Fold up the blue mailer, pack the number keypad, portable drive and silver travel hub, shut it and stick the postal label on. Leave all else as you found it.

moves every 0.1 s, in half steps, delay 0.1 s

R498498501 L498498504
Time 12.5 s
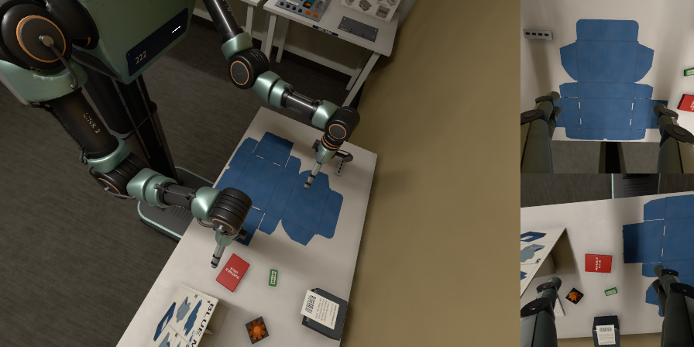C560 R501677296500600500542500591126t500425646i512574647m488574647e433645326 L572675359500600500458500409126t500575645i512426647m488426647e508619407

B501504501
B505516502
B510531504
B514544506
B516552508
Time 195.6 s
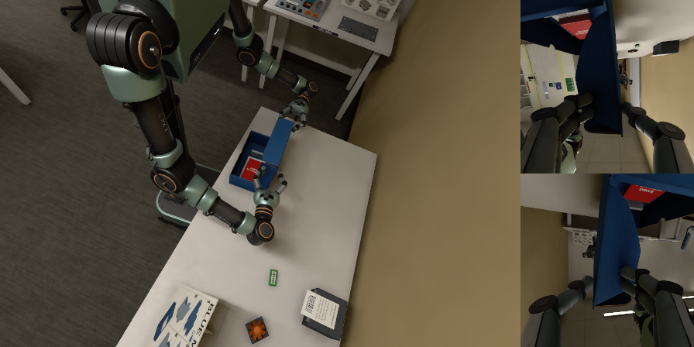C560 R537691361519507598403514518038t500472645i512527646m488528647e461655336 L556691418455507411588486454038t500528645i512472647m488473646e511654482

R452516520482490456500t500508498i500496499m500495499 L453516517487512453500t500493498i500504499m500504499
R438522524478488444500t500511497i500493498m500493498 L438522522484512441500t500489497i500506498m500507498
R433528527477490440500t500509497 L434528524482512438500t500488497i500508498m500509498
R437536525477494440500m500494499 L436536523480508439500
R441546521479496439500t500505499i500496500 L441546521479504439500t500490498i500505500m500507499
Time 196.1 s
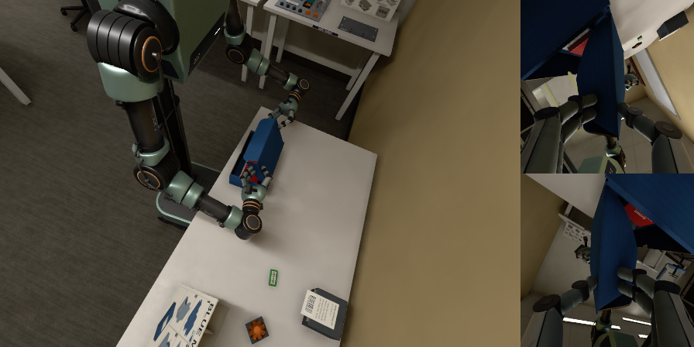C560 R523698367515517597418557503027t500478644i512522645m488522645e449657338 L543697423452518414566443451026t500521644i512479645m488478645e500656487

R453556517478494442500t500502500i500500501m500499500 L453556517481504440500t500493498i500503500
R462560513477494445500t500502500i500500501m500499500 L463560515485506443500t500497500i500499501m500501500
R479538507486496465500 L479538507492504464500t500499500
Rt500500501i500501500 L492514502t500500501i500497501m500499501
Ri500501501m500501501 Lt500501500i500497501m500499501
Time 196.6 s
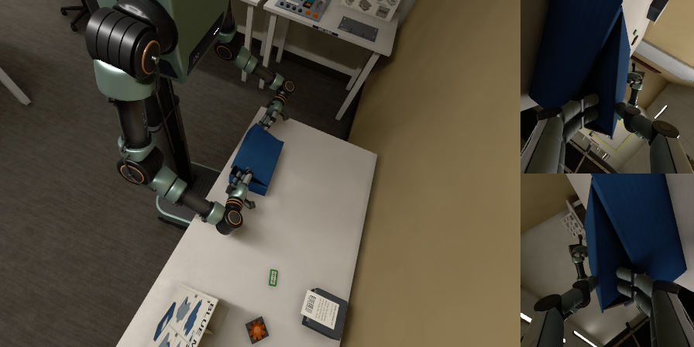C560 R514710369521526594449585488025t500479644i512521646m488522646e438657342 L533710426458526413532415459022t500520644i512480646m488480645e489657491

Rt500499501 L499500498500500500500t500501500m500498501
Ri500502501 Lt500499500i500499500m500500501
R501496502498500501500t500498500m500501500 L499496498500502500500t500499500
R502490499484490512500m500501500 L503490501520512500500t500500501m500499500
R505482496465476525500t500497500i500501500 L505482502544522500500t500502500i500499500m500498500
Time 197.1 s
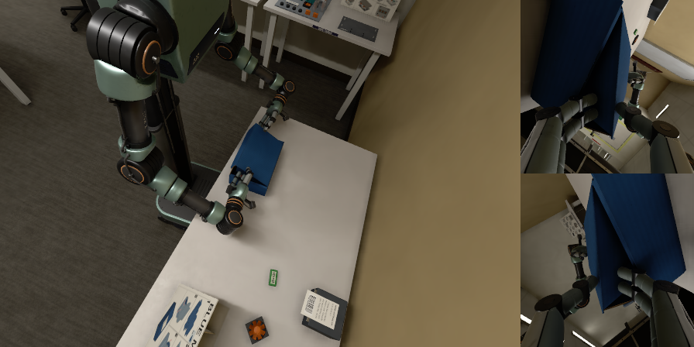C560 R514710369519528594448584485028t500478645i512523647m488523646e438657342 L534710427457528414531416457025t500521645i512478646m488480646e489657491

R502480495473480537500t500495500i500504500m500504500 L504480505546518514500t500506500i500496500m500494500
R497486497493494547500t500496500i500502500m500502500 L498486505533504533500t500503500i500498501m500497501
R489494501510506550500t500494500i500506500m500506500 L492494506522494547500t500508500i500494501m500493501
R485496505520512553500t500497500i500503500m500503500 L487496506515488552500t500505500i500497500m500497500
R485496505524516553500t500494500i500506500m500506500 L484496508514486555500t500510500i500493500m500493500
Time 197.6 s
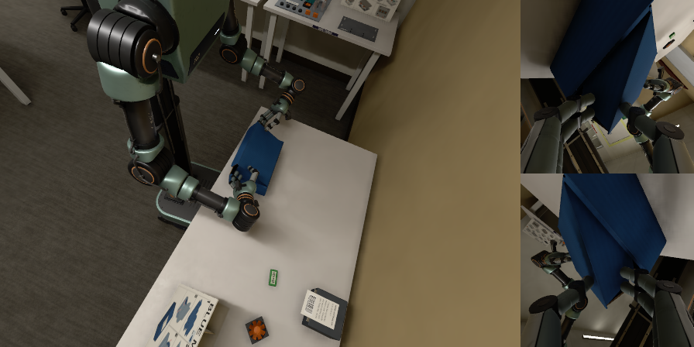C560 R513707369497539592422557474039t500471645i512527647m488527646e444658342 L533707428441538429546443432038t500528646i512474647m488474647e494658487

R484496503524516551500t500497500i500503500m500503500 L484496508514484553500t500503500i500497500m500498500
R486496502517514541500t500493500i500506500m500506500 L486496504513486542500t500507500i500493500m500493500
R487496506509512529500t500496500i500503500m500503500 L488494503511488528500t500502500i500496500m500496500
R487496506503512521500t500492500i500506500m500506500 L488494503510488517500t500506500i500493500m500493500
R489494505500510515500t500495500i500504500m500503500 L488494503510488513500t500503500i500497500m500496500
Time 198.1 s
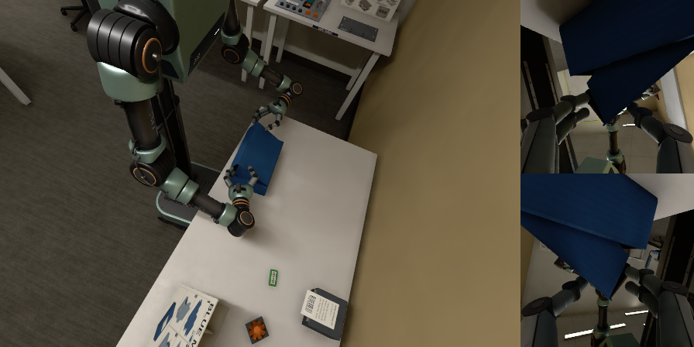C560 R509706370499523597403525494055t500462645i512534647m488534646e444657341 L530706429440523424572475435054t500537646i512466647m488466647e495657488

R489494505499510516500t500492500i500507500m500506500 L487494501510490513500t500507500i500494500m500494500
R492494506499512516500t500495500i500504500 L489494501509490514500i500497500m500496500
R492494506500512515500i500506500m500507500 L489496501508488512500t500508499i500493500m500494500
R492494506500512515500t500502500i500502500m500502500 L489496501510486511500t500504499i500497500m500498500
R493496514498532510500 L486496493510468507500t500502500m500499500
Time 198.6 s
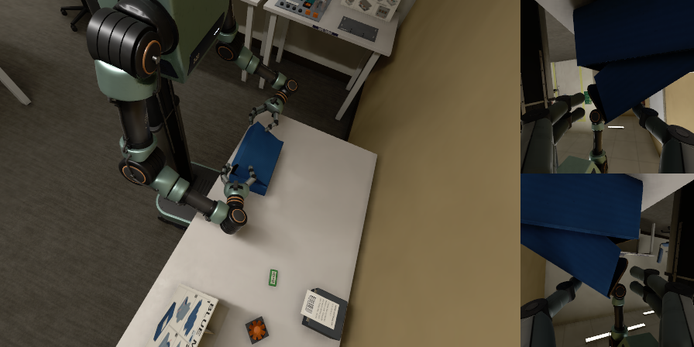C560 R508705371506524597401510504069t500455645i512541647m488541646e437657342 L527705429446524419581490442071t500547645i512459647m488459647e489657491

R496498524494556505500t500501500i500497500m500497500 L483498482509444500500t500499500i500503500m500503500
R496498524494556501500t500504500m500497500 L484496483505446496500t500495501
R496498515495538494500t500511499i500491499m500492499 L489496490498464492500t500497500i500501500m500501500
R503504507496520491500t500519497i500487498m500487498 L499502494497478488500t500489499i500507499m500507499
R509506500497510488500t500524495i500482497m500482497 L506506495495490489500t500483498i500512498m500512498
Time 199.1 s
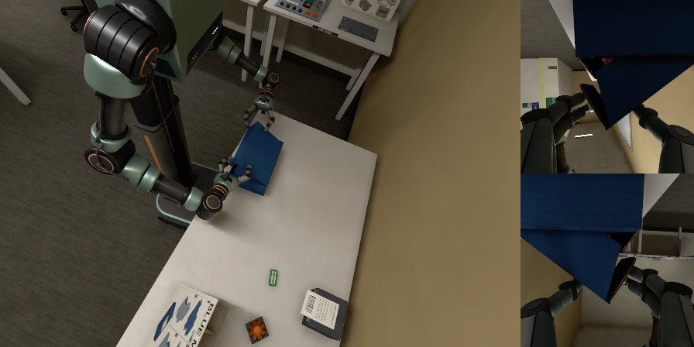C560 R508705375541527587409511539058t500461645i512536646m488536646e418653346 L525705426478527406596489474065t500544645i512461647m488461647e471654499

R510506498497506488500t500519496i500485497m500488498 L509506496495496489500t500479496i500517497m500517497
R504506498496504486500t500518496i500481496m500486498 L505506497494496487500t500480496i500516497m500516497
R500506500496504486500t500511498i500487498m500490499 L500506500494496487500t500492498i500506499m500506499
R500506500496504486500t500505500i500494500m500494500 L497506499494496487500t500505503i500496503m500496503
R495520503498504486500t500501500i500502501m500499500 L492520502493496485500t500503502i500496502m500497502
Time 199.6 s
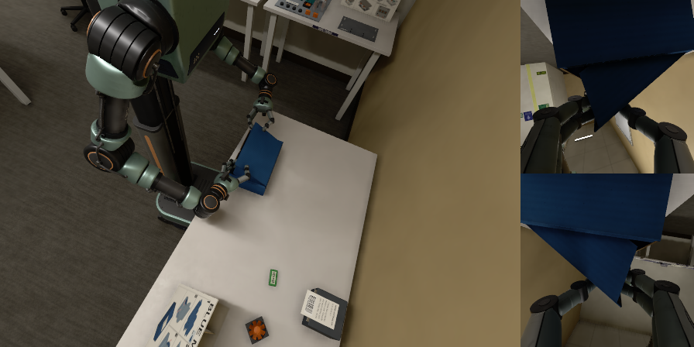C560 R510706375548525584413524543026t500478643i512519644m488523644e417653348 L527706425486525404595477480030t500525643i512479644m488477644e469654499

R487538506497502484500t500498499i500506500m500502499 L485538505493496485500
R489534505497502488500t500499499i500505500m500501499 L488532503495498489500t500501501i500497501m500498501
R498516501 L496514502t500501501
Lt500501501m500498500
Li500499500
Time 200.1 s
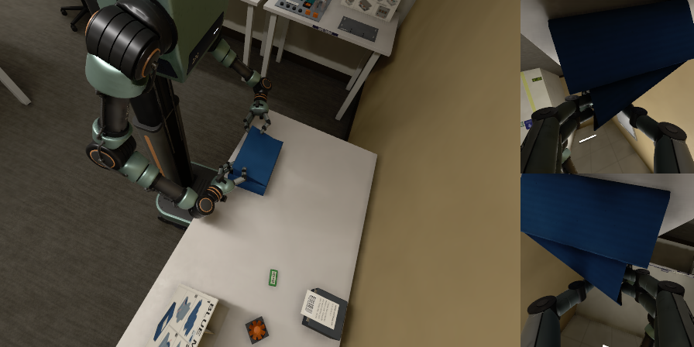C560 R508712376551522583416533543034t500475643i512526645m488526644e417653350 L525712425490521403593467483040t500529646i512472647m488473647e468654497

Rt500496502i500503502m500503502
Rt500499502i500500502m500501502
Rt500503500i500497500m500498501 L502500499
L505500497
Rt500504500
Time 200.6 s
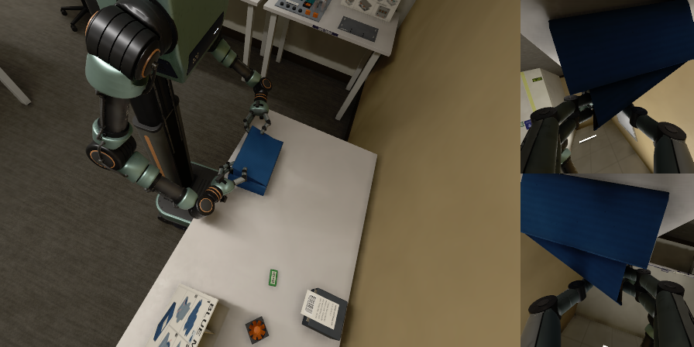C560 R508712376551522583416533543037t500474645i512528646m488528646e417653350 L525712425490522403593467483041t500530646i512472647m488472646e468654497

Rt500502500i500497500m500498500
Rt500501500i500498500m500499500
Rt500500501
Rt500499500i500499500m500499500 L500500500t500502499i500498500m500498500
R496500502499500507500t500501500m500499500 L498500501506502504500
R495500503497498512500t500500499i500501500m500501500 L496500502511502506500t500504499i500496500m500496500
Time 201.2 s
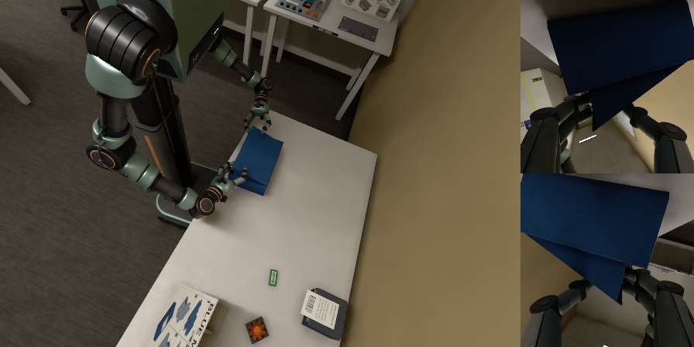C560 R508712376551523583416531543038t500473645i512528647m488528646e417653350 L526712425489523403593469482043t500531645i512470647m488470646e468654497

R493500503493498514500t500499500i500502500m500502500 L495500503514502507500t500505500
R491500504493498514500t500501500i500500499m500501500 L493500503514504507500t500506500i500496500m500496500
R491500504493498514500t500500499i500501500m500502500 L493500503514504507500t500506500i500496500m500496500
R491500504493498514500t500497500i500504500m500505500 L493500503514504507500t500506500i500495500m500495500
R489502505493498514500t500491500i500509500m500508500 L493502503513502505500t500504500
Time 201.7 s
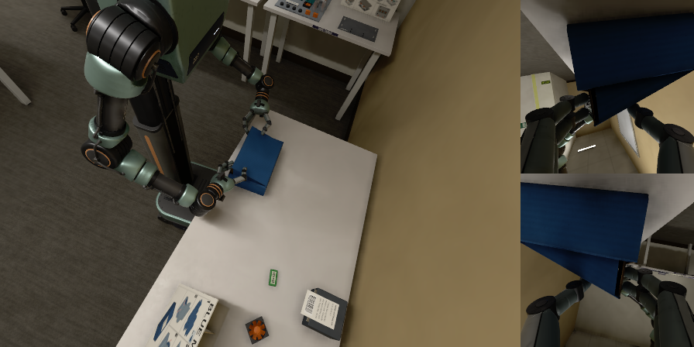C560 R506712376546535582411523540046t500467645i512531647m488530646e414652350 L524713426484535408594477475057t500539645i512465647m488465646e466654498

R489508505490500511500t500495500i500505500m500504500 L490506502514502502500i500497500m500497500
R489524505478504501500t500493500i500505500m500505500 L490522502518498487500t500500501i500498500m500498500
R490538507470506492500i500502500 L490536502519494474500t500498500i500499500
R492540506476504491500i500501500 L492540502511496477500t500498500
R496532502 L494532501t500498500
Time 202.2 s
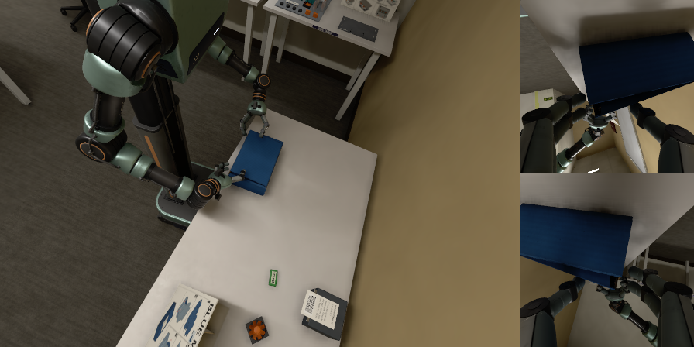C560 R503719378548548573412529538062t500459645i512538647m488537646e411651354 L522719426491548413592471474062t500541645i512462647m488462646e462653498

R502516499499500498500 L498518501t500497500
R502502499t500501500 L500504500
R500494500t500501500 L500498500t500496500
R500492500t500502500 L500494500
R500492500 L498492501t500496500
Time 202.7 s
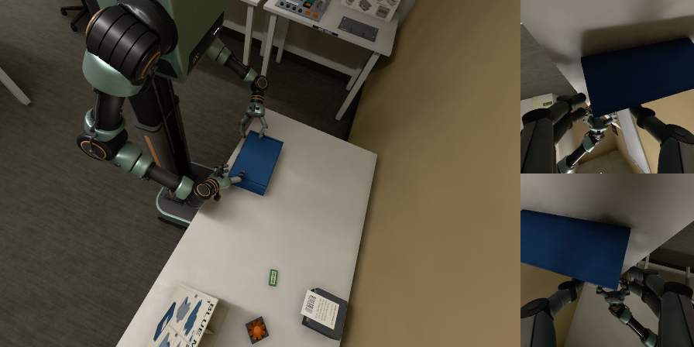C560 R503721378549549573413531538062t500459645i512538647m488538646e411651356 L522721427492549413591469474060t500539646i512462647m488462646e461653497

R498488501t500502500 L498490501
R496474495 L499474507t500501500
R490460489 L500458515
R489452485 L500452520
R489456485 L499456518
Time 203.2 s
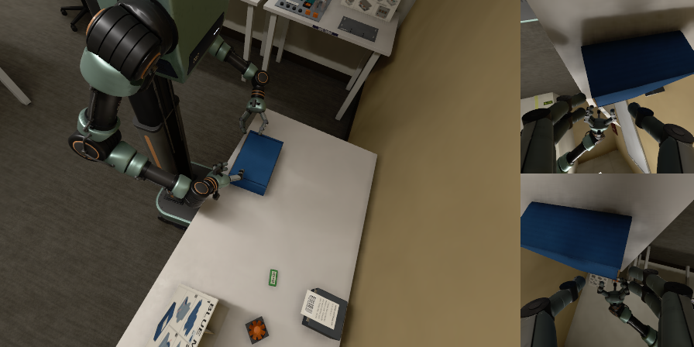C560 R502713376549549573413531538060t500460645i512538647m488538646e406648352 L522714429491549413591470473059t500538645i512462647m488462646e459650503

R492472493 L500472509
L499490503
R500498500
hold
hold
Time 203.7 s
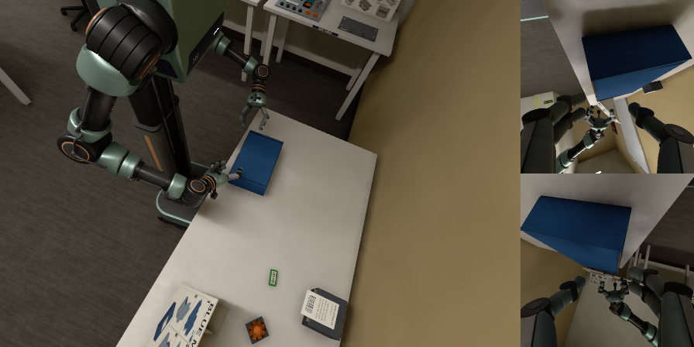C560 R501710375549549573413531538060t500460645i512538647m488538646e404646350 L522710431491549413592470474059t500539645i512462647m488462646e459649506

hold
R500500500
R502502499
hold
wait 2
R484500461467492509500t500508500i500492500m500492500 L498486510504518472500
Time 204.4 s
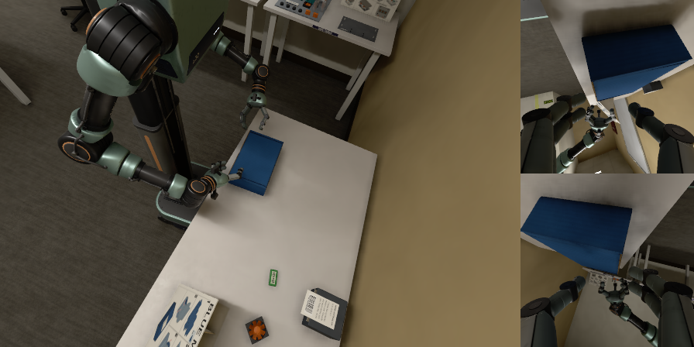C560 R501710374549549573413531538060t500460645i512538647m488538646e404646350 L522710431491549413591469474059t500539645i512462647m488462646e459649506

R469500419434484515500t500512500i500488500m500488500 L498472519507536444500
R464498398424480517500t500512500i500488500m500488500 L498466523509544434500
R466500397428478516500t500512500i500488500m500488500 L497466523510546436500
R468502393431478517500t500503499i500498499m500498499 L499466522508548437500
R469504391432478516500t500511497i500492498m500492498 L499468522507548439500
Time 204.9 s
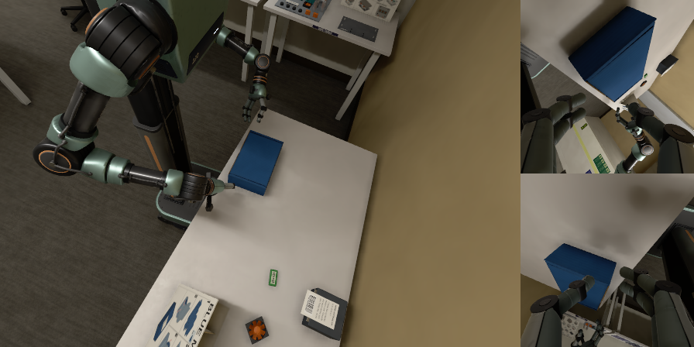C560 R493711352530587540405531505032t500475646i512524647m488524646e399640337 L521703436490560421552435444059t500539645i512462647m488462646e458644513

R474504386434476515500t500502500i500498500m500499500 L499468522507550439500
R477504389439476515500t500509498i500493499m500493499 L499472522508552441500
R481506388439474515500t500499501i500499501m500500501 L499476522506554442500
R484506384437472516500t500504499i500497499m500497499 L497480523504556443500
R489508386438468518500t500511497i500491498m500492498 L498488523505558445500
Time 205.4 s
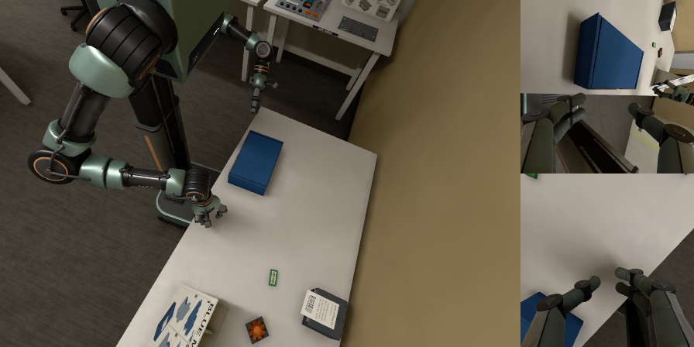C560 R487713320515598489405511470021t500481644i512519646m488519646e400638330 L521696442490571430481430432059t500539645i512462647m488462646e461637524

R496510387437464520500t500501500i500499500m500499500 L499494522506558446500
R507510391435462521500t500504499i500495499m500496499 L499498522504558447500
R515510394433458522500t500492503i500505502m500504502 L499498522504562447500
R524512403433456522500 L497500523505562449500
R533514410434454524500 L497500521504562452500
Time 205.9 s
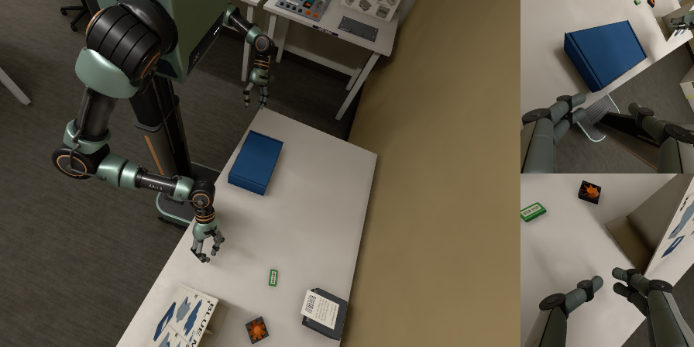C560 R489715286512575435426463444018t500482645i512517646m488517646e408646340 L521695449491579440415463463059t500539645i512462647m488462646e465630533

R544514429436452528500 L498498521502562453500
R555514444436450529500 L499498522502564453500
R563514464441448530500 L499498522503564454500
R569514482445448530500 L498498521503560459500
R569514497448450531500 L499498512502538475500
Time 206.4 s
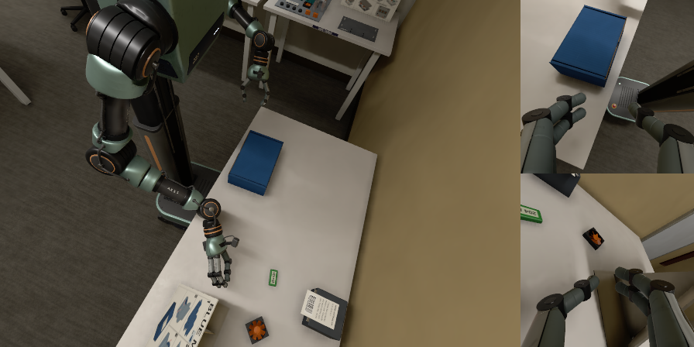C560 R505717272534536413467418453022t500480645i512519647m488519646e421654347 L521695455493584447402504519059t500539645i512462647m488462646e470623539

R569512506451452532500 L497500503500514491500
R574512517450450534500
R575510525450450534500
R557506522463460526500
R527502510484482512500
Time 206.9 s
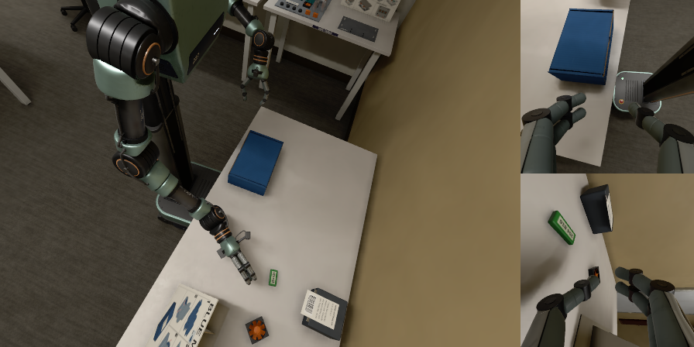C560 R524719276563514423507401487022t500480645i512519647m488519646e434657347 L520695456493585447404508525059t500539645i512462647m488462646e470622540

R505498502
L498498501
hold
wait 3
R499498498
hold
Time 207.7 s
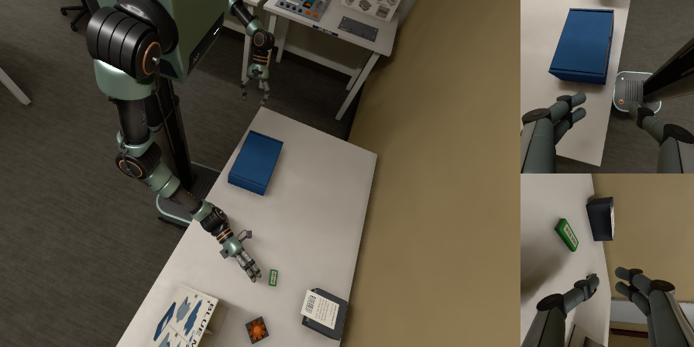C560 R525719277564514424509401489022t500480645i512519647m488519646e435658346 L520695456493585447403508525059t500539645i512462647m488462646e470622540

hold
R497498499
B504497503
B513488509
B525477518
B534470524
B538467526
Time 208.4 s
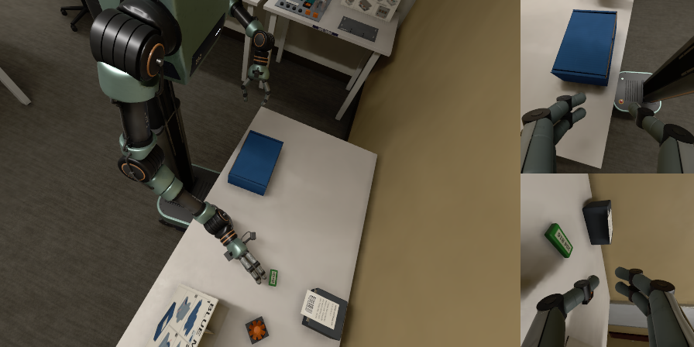C560 R531718274566513426509401490022t500480645i512519647m488519646e440657340 L522695454495584446403509522059t500539645i512462647m488462646e471622535

B535470523
B526477518
B514488510
hold
hold
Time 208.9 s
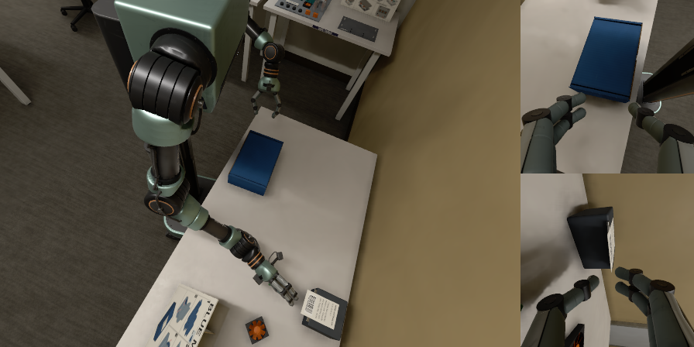C560 R556720260571514431510401490022t500480645i512519647m488519646e457657322 L533695438498585447401507515059t500539645i512462647m488462646e474621519

hold
hold
hold
hold
hold
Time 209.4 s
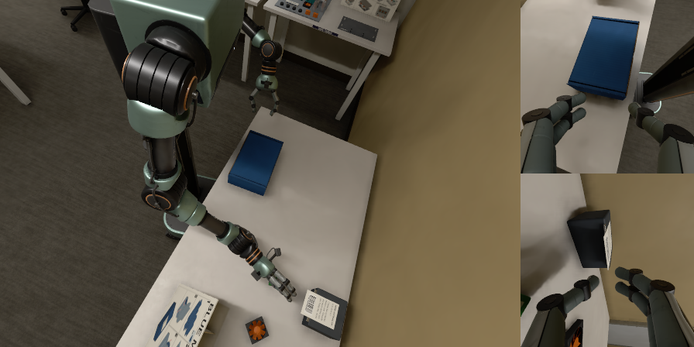C560 R554719262571514431510401491022t500480645i512519647m488519646e457657323 L531695440499585447401508515059t500539645i512462647m488462646e473622519

hold
hold
R504498501
R541502490
R577506478500498500500
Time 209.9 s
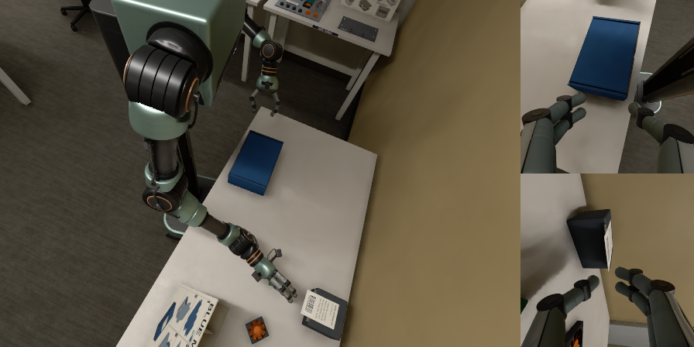C560 R555719262571514431510401491022t500480645i512519647m488519646e461658322 L531695440499585447401508515059t500539645i512462647m488462646e473622519

R576504476
R553502482
R523500492
hold
R496498499
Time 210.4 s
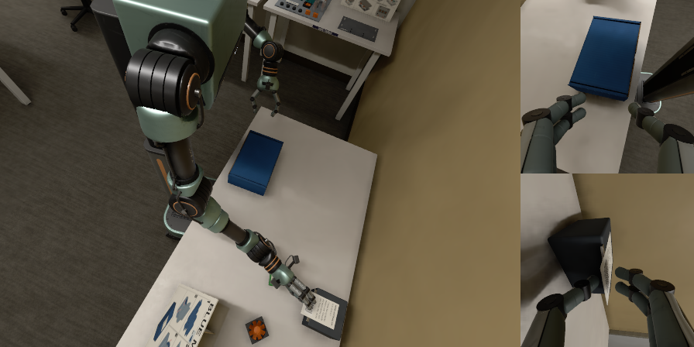C560 R570720257572514432510401491022t500480645i512519647m488519646e474657320 L532695440499585447401508515059t500539645i512462647m488462646e474622519

Rt500504500i500496500m500496500
Rt500505500i500495500
Rt500505500i500495500m500495500
Rt500505500i500495500m500495500
Rt500505500i500495500m500495500
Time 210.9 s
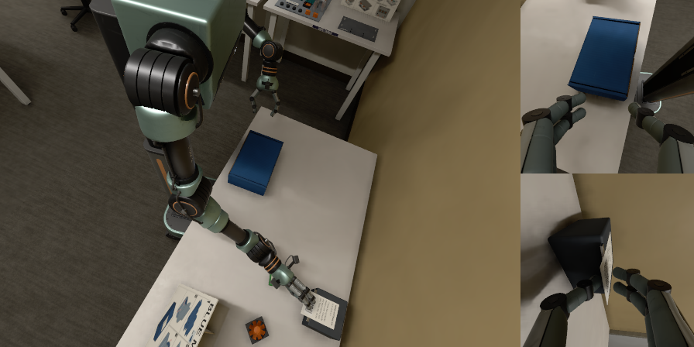C560 R570720257572514432510401491013t500485645i512514647m488514646e475657320 L532695440499585447401508515059t500539645i512462647m488462646e473622519

Rt500505500i500495500m500495500
Rt500505500i500494500m500495500
Rt500505500i500494500m500495500
R498498501t500505500i500495500m500495500
R498490501t500502499i500498499m500498499
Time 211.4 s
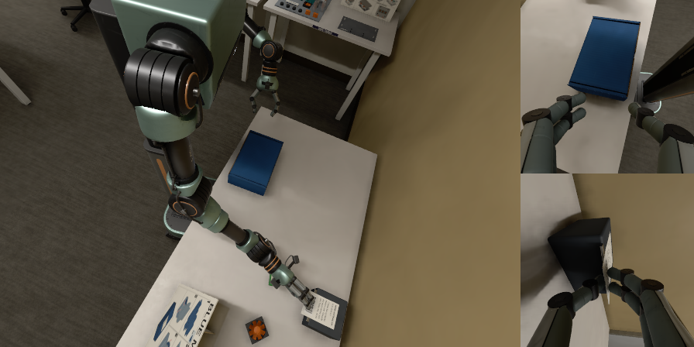C560 R570720257572514432510401491000t500492646i512507647m488508647e474657320 L532695440499585447401508515059t500539645i512462647m488462646e473622519

R497478499t500506496i500495497m500496497
R497466499t500510495i500493496m500493496
R494456502t500511494
R492440503i500496498
R491430503
